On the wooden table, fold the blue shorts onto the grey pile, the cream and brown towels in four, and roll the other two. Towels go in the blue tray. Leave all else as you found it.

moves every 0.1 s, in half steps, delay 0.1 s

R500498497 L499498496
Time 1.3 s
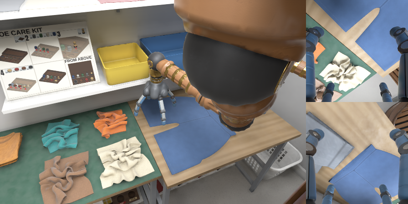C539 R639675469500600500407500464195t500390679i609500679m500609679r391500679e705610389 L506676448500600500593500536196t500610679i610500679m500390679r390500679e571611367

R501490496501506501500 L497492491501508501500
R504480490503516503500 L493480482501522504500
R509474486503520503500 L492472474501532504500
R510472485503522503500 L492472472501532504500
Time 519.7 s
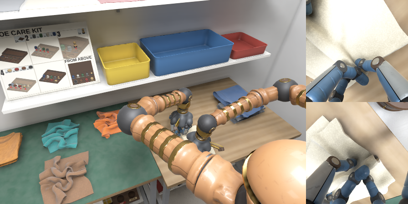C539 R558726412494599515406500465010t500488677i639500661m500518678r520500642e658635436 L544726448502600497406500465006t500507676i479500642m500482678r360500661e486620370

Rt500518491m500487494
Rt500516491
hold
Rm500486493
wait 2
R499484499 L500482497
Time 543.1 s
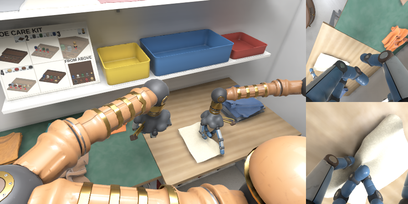C539 R582725442493599488407489465010t500480680i639500661m500510678r520500642e688630437 L501654390494594534402501482040t500525679i479500642m500465679r360500661e451572278

Rt500522488m500487492
Rt500523487
hold
Rt500523487m500485491
Rt500523486m500485491
Rt500523486
R500502497t500523485m500485491
R497490494503500497500
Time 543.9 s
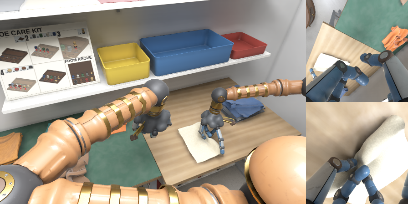C539 R582724442492599488407489465007t500487679i639500661m500514678r520500642e689630437 L501654390494594534402501482040t500525679i479500642m500465679r360500661e451572278

R492474491504500493500
R489464491503500492500m500485492
R489460494504500490500m500485492
R489458494506500492500e466466511
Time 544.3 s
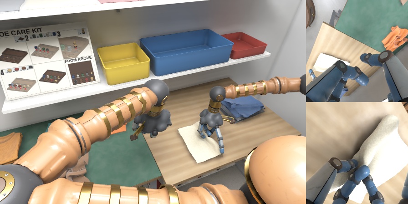C539 R581720441496599490407493465007t500490678i639500661m499516679r520500642e685627438 L500654390494594534402501482040t500525679i479500642m500465679r360500661e451572278

R490458493506500492500m501485492e467468509
R487458493e469472508
R482456490500500497500m501485492e473474507
R477454491m501485492
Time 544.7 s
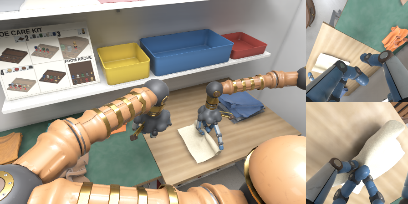C539 R578711440502600494406499465007t500492677i639500661m499518680r520500642e679620440 L500654390494594534402501482040t500525679i479500642m500465679r360500661e451572278

R476454490m501485492
R479454490m501485492
R479454490m501485492
R485456493
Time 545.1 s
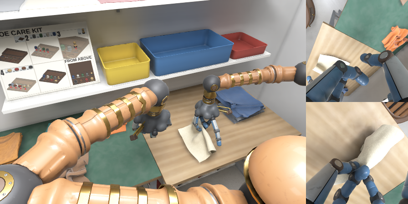C539 R572701438502600494406500465005t500496674i639500661m499521680r520500642e674615441 L500654390494594534402501482040t500525679i479500642m500465679r360500661e451572278

R493458496e486476503
R496458496m501485492e489474503
R496458496e490478501
R496458496
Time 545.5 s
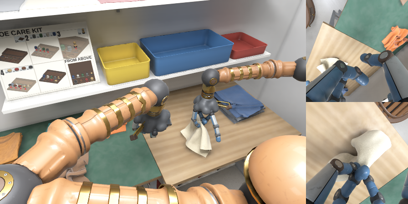C539 R569691437502600494406500465005t500498673i639500661m499522681r520500642e672610442 L500654390494594534402501482040t500525679i479500642m500465679r360500661e451572278

R496460496
R497474497
L503496500
hold
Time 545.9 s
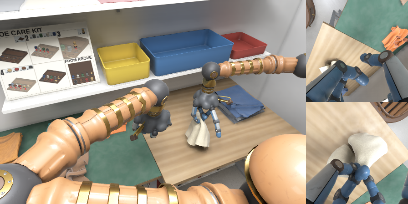C539 R568683437502600494406500465004t500499672i639500661m499523681r520500642e671606442 L501655390494594534402501482040t500525679i479500642m500465679r360500661e451572278

R504498499
hold
hold
hold
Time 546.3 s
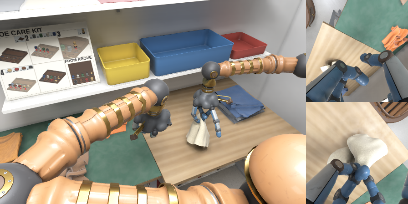C539 R568683437502600493406500465004t500499672i639500661m499523681r520500642e671606442 L501654390494594534402501482040t500525679i479500642m500465679r360500661e451572278

R510516502
R517534503
R520540506
R520538506
